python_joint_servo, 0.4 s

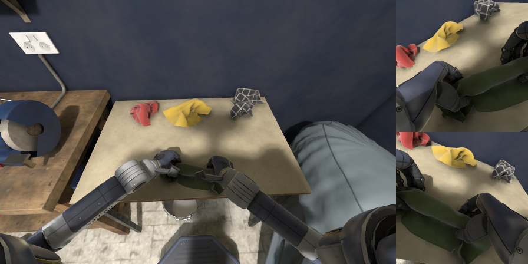R joints 83 26 -127 124 -8 -73 68, 383 -66 818, 11 29 -95, 98 -16 7, 32, tips 15 21 125, 21 68 126, 4 69 125, -12 66 122, -27 63 109. L joints 70 40 -110 118 19 -59 53, 410 63 819, 1 -31 -95, -98 17 -7, 28, tips 15 -23 124, 21 -66 125, 4 -67 126, -12 -69 122, -28 -62 109. Torso joints 545. Base. Head -3 50. Camera 109 -4 1402, 64 -4 -77, -5 -100 0
right.servo_j([1.447, 0.447, -2.211, 2.160, -0.137, -1.277, 1.185])
right.gripper.move(0.032)
right.move_thumb(0.015, 0.021, 0.125)
right.move_index(0.021, 0.068, 0.126)
right.move_middle(0.004, 0.069, 0.125)
right.move_ring(-0.012, 0.066, 0.122)
right.move_little(-0.027, 0.063, 0.109)
left.servo_j([1.221, 0.697, -1.926, 2.058, 0.337, -1.025, 0.918])
left.gripper.move(0.028)
left.move_thumb(0.015, -0.023, 0.124)
left.move_index(0.021, -0.066, 0.125)
left.move_middle(0.004, -0.067, 0.126)
left.move_ring(-0.012, -0.069, 0.122)
left.move_little(-0.028, -0.062, 0.109)
torso.move(0.545)
base.move(0.000, 0.000, 0.000)
head.move(-0.054, 0.872)

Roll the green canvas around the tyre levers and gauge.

right.servo_j([1.448, 0.447, -2.213, 2.156, -0.136, -1.274, 1.188])
right.gripper.move(0.017)
right.move_thumb(0.015, 0.025, 0.125)
right.move_index(0.021, 0.067, 0.126)
right.move_middle(0.004, 0.068, 0.125)
left.servo_j([1.220, 0.697, -1.926, 2.057, 0.338, -1.025, 0.918])
left.gripper.move(0.013)
left.move_thumb(0.015, -0.026, 0.124)
left.move_index(0.021, -0.065, 0.125)
left.move_middle(0.004, -0.065, 0.125)
left.move_ring(-0.012, -0.067, 0.121)
